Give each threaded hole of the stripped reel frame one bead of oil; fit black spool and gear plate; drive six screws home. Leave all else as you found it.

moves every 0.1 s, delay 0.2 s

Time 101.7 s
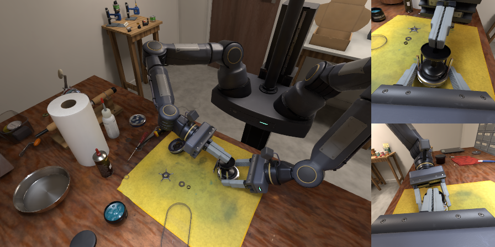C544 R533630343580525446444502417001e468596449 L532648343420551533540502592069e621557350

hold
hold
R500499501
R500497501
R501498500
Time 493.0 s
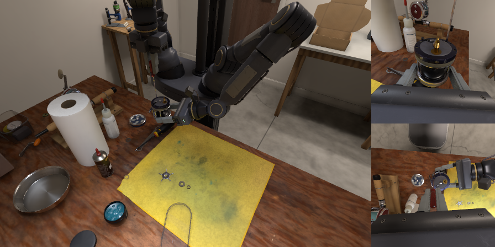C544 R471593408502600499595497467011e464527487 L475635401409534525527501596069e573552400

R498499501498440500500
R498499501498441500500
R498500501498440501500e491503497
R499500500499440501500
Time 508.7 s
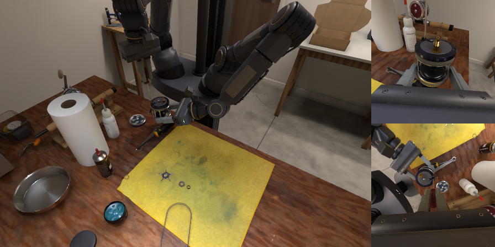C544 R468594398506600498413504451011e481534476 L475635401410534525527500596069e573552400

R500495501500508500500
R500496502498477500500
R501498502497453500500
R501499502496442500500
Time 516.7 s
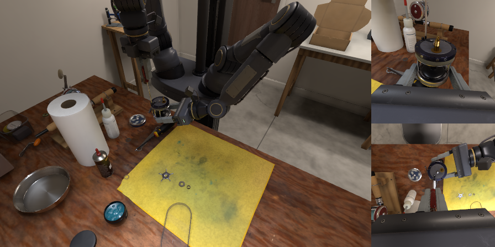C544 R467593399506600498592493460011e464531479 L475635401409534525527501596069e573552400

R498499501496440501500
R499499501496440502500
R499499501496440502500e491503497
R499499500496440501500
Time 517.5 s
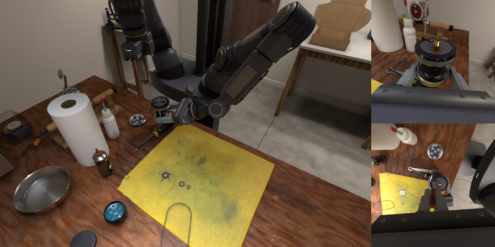C544 R466593399506600498518501598011e452533478 L475635401409534525527501596069e573552400

R501499500496439501500
R501499501496441501500
R501499501496441501500e492503497
R501499501496441501500
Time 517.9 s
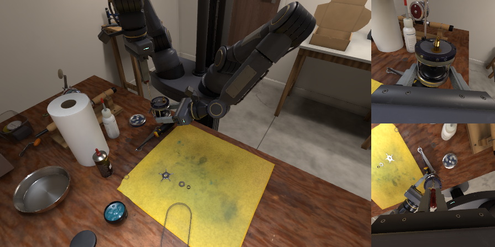C544 R467593398506600498434505575011e447535476 L475635401409534525527501596069e573552400

R502499501496443501500
R501499501497464500500
hold
hold
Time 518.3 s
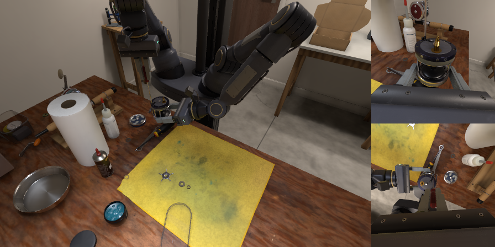C544 R467593398506600498400506503011e443536475 L475635401409534525527501596069e573552400

R500500502500500500500
hold
R500503502
R500505502500504499500
R499503501501524499500
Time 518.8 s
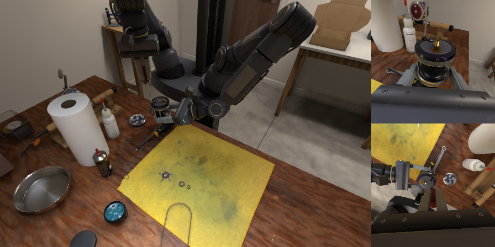C544 R467593398506600498400506498011e442536474 L475635401409534525527501596069e573552400

R499501501503547499500
R499500502503559499500
R499500502503561499500
R499501503504561499500
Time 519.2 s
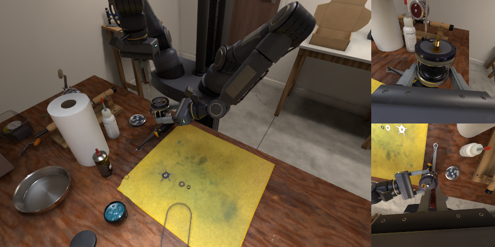C544 R467594398507600498410507542011e444536475 L475635401410534525527500596069e573552400

R499501503504562498500
R499501503504562499500
R500501503504561499500e516496502
R500501503504561499500
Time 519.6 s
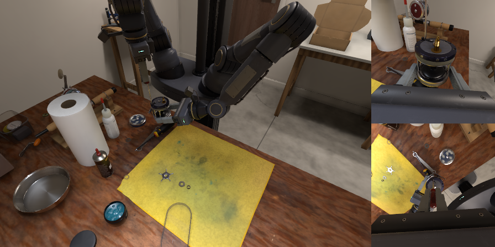C544 R466594398507600498476504597011e448534477 L475635401410534525527500596069e573552400

R501501504504561499500
R501501504504560498500
R501501503504562498500
R502501503504562498500
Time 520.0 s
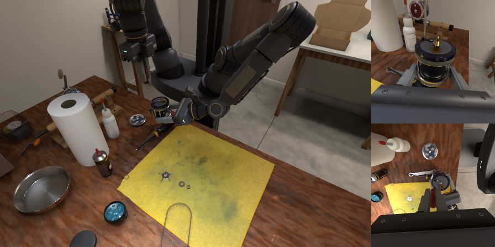C544 R466594399506600498561498579011e454532478 L475635402410534525527500596069e573552400

R502501502505562498500
R503501502505561498500
R503501502504561498500e519500498
R502500502504560498500
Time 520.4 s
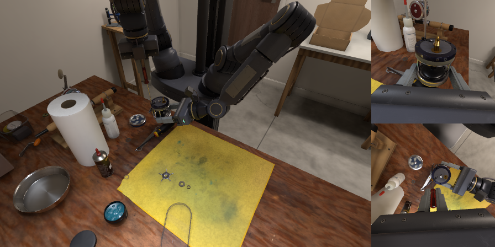C544 R467594399506600498600494500011e459531479 L475635402410534525527501596069e573552400

R502500501504561498500
R501501500504561499500
R502501500504561499500
R501501500504561498500
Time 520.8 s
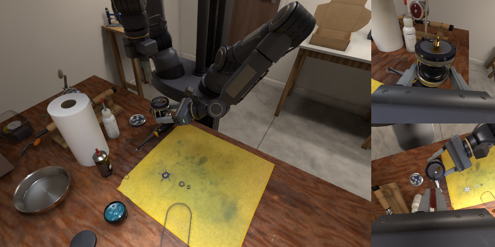C544 R468594399507600498563494423011e466531479 L475635401410534525527500596069e573552400

R501501500504561498500
R500501500504561499500
R500501500504561499500e520505495
R500501500503562499500
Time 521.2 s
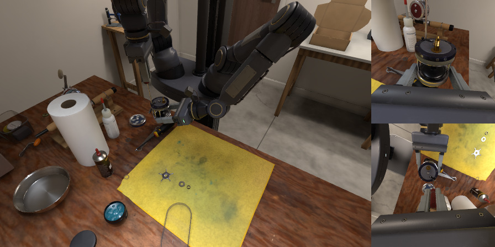C544 R468594398507600498479500402011e473532478 L475635401410534525527500596069e573552400

R500500500503561499500
R499501501503561498500
R499500501503558498500
R500498501502536499500
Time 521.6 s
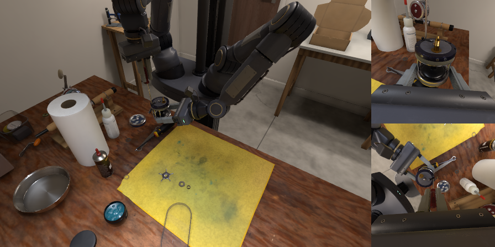C544 R468594398506600498411505455011e480534476 L475635401410534525527500596069e573552400

R501495501501510500500
R501495501498478500500
R501497502496453500500
R501499503496442500500e486495503
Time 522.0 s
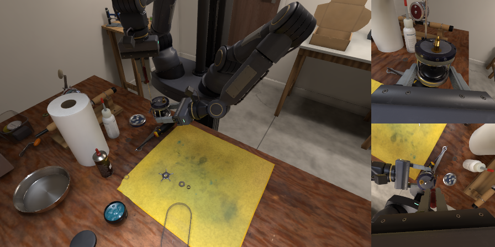C544 R467593398506600499401506491011e484535475 L475634401409534525527501596069e573552400

R501499503496440501500
R501499503496440501500
R501499503496439500500
R500499503496440500500
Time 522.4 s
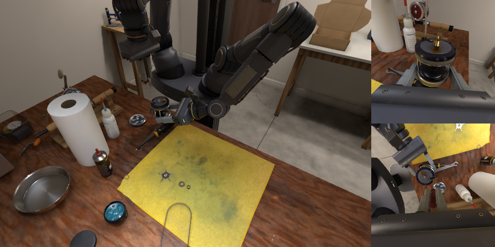C544 R468593398506600498441502419011e479533476 L475634401409534525527501596069e573552400

R500499503496441500500
R500499503496441501500
R499499503495439501500
R498499503496440500500e487499501
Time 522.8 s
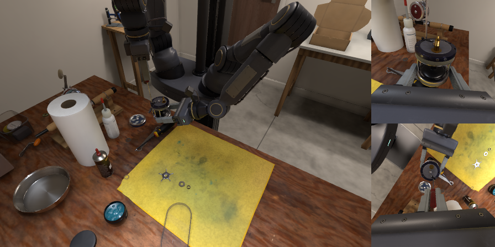C544 R468593399506600498526497404011e471531478 L475635401409534525527501596069e573552400

R498499503496441501500
R499500502496440501500
R498500502496441501500
R498499501496440501500
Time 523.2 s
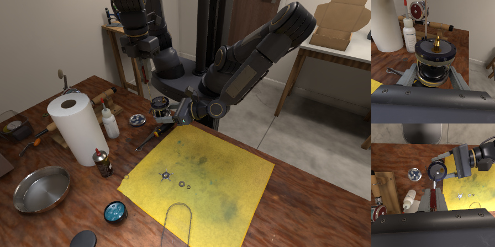C544 R467593399506600498592493461011e465530479 L475635401409534525527501596069e573552400

R498499501496440501500
R498499501496440501500
R498499501496439501500
R499499501496439502500
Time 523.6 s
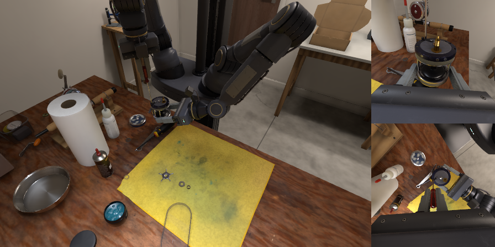C544 R467593399507600498588495547011e458531479 L475635401409534525527501596069e573552400

R500500500495440501500
R500500500496440501500e491504497
R499499500496440501500
R500499500496439501500
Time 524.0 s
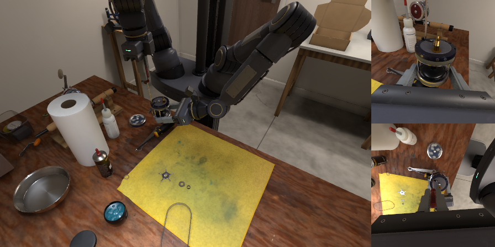C544 R466593399507600498519501598011e452532478 L475635401409534525527501596069e573552400

R500499500496441501500
R501499500496440501500
R502499500496440501500
R502499501495439501500
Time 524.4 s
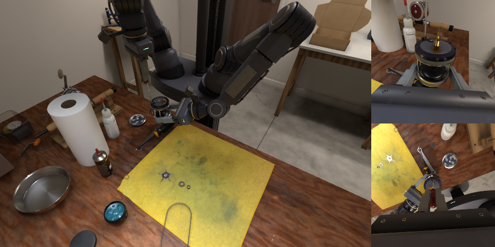C544 R467593398506600498435505576011e447534476 L475635401409534525527501596069e573552400

R501499502496444500500
R501499502497465500500
hold
hold
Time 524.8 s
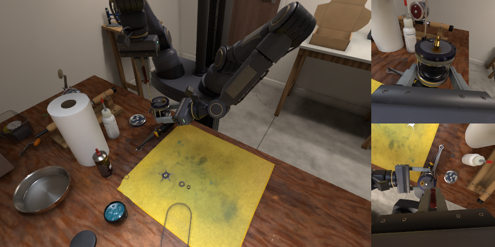C544 R467593398506600498400507503011e443536475 L475635401409534525527501596069e573552400

R500499501500500499500
hold
hold
R500503502
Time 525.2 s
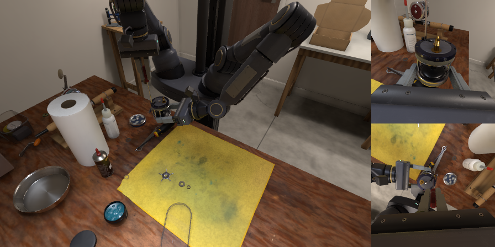C544 R467593398507600498400507498011e442537474 L475635401409534525527501596069e573552400

R500505502499504499500
R499504502501524499500
R498501501503547499500e511495502
R499501501504558498500
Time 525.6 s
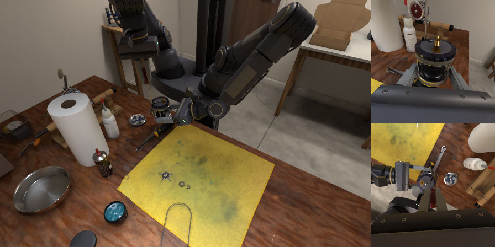C544 R467594398507600498400507504011e442537475 L475635401409534525527500596069e573552400

R499501502504559498500
R499501503504562499500
R499501503504561499500
R499501503504561499500
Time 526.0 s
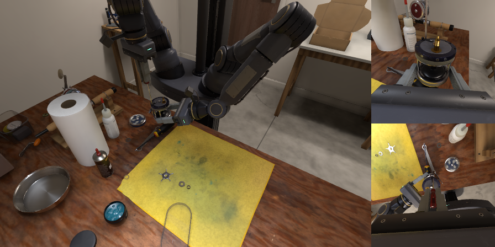C544 R466594398507600498437506577011e446535476 L475635401410534525527500596069e573552400

R500501503504561498500
R500501503504561498500
R501501503504561498500e516497502
R501501503505561498500
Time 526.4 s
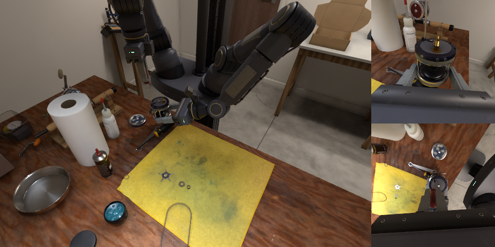C544 R466594399507600497521501598011e450533478 L475635401410534525527500596069e573552400

R502500503505560498500
R501501503504560498500
R502501503504561498500
R502501502505560498500
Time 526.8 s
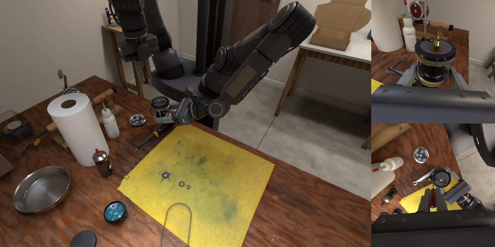C544 R467594399507600497590495544011e457531479 L475635401410534525527501596069e573552400

R502501502505560498500
R502501501505560498500
R502501501505561498500e519501497
R502501501504561498500
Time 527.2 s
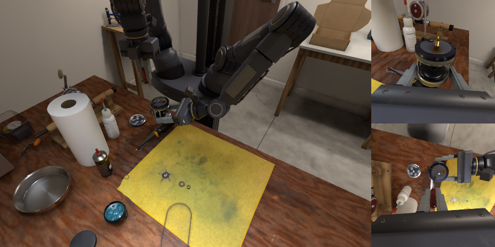C544 R467594399507600497590493458011e462531479 L475635401410534525527501596069e573552400

R502501501504561498500
R501501500504561498500
R501501500504561498500
R501501500504560498500
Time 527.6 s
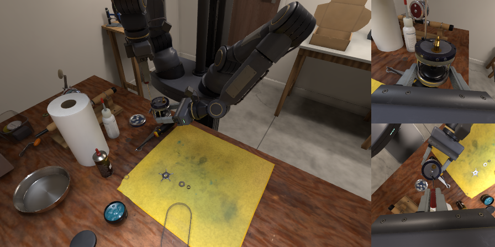C544 R468594399507600497523496403011e470531479 L475635401410534525527500596069e573552400

R500501500504560497500
R499501500504561497500e519506494
R500501501504561498500
R500501501504561499500
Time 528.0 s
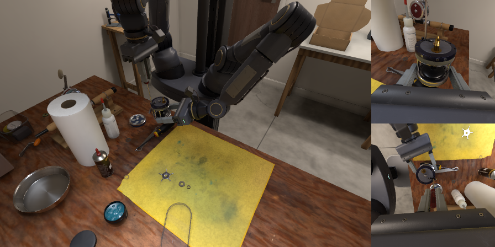C544 R467594398507600498439503421011e476532477 L475635401410534525527500596069e573552400

R499500501504557498500
R499498501502537498500
R500496501500509499500
R501496502498478500500
